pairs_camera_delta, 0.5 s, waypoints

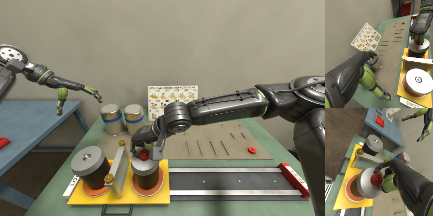R -69 171 408, -2 83 56, -94 -20 27, 14, tips -1 27 124, 31 66 125, 7 45 70, -10 42 62, -21 41 55. L -331 -2 446, 15 91 39, -77 36 -53, 96, tips 15 24 116, 21 -118 116, 4 -119 118, -13 -119 114, -28 -116 94. Base. Head 0 34. Camera 622, 0 -82 -57

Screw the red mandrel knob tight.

R: position x=+0 y=+0 z=+0 rotation rx=+0.0 ry=+0.1 rz=+0.0 grip=-7 thumb thumb_x=+19 thumb_y=+12 thumb_z=-4 index index_x=-15 index_y=-11 index_z=-4 middle middle_x=+0 middle_y=+0 middle_z=-1 ring ring_x=+0 ring_y=+0 ring_z=-1 little little_x=+0 little_y=+0 little_z=+0 | L: position x=+0 y=+0 z=+0 thumb thumb_x=+0 thumb_y=-1 thumb_z=+0 middle middle_x=+0 middle_y=-1 middle_z=-1 ring ring_x=+0 ring_y=+0 ring_z=+0 little little_x=+0 little_y=+0 little_z=+0 | base forward=+0 left=+0 turn_left=+0.0 | head pan=+0.1 tilt=+0.0
